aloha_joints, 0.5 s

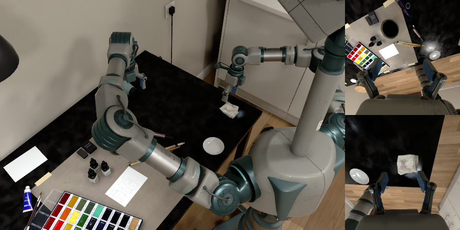R joints 99 41 -101 94 99 -78 29, 525 -175 106, -6 12 -99, 38 -91 -13, 72. L joints 144 40 -131 83 -55 90 -150, 530 299 354, 0 0 -100, 0 -100 0, 96. Torso joints 286. Camera -254 540 1197, 56 -30 -77, -47 -88 0
[2.515, 0.698, -2.283, 1.456, -0.953, 1.569, -2.615, 1.00, 1.726, 0.708, -1.765, 1.640, 1.723, -1.353, 0.505, 0.75, 0.286]

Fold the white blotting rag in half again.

[2.515, 0.699, -2.284, 1.457, -0.954, 1.569, -2.615, 1.00, 1.491, 0.830, -1.628, 1.374, 2.039, -1.316, 0.020, 0.37, 0.286]
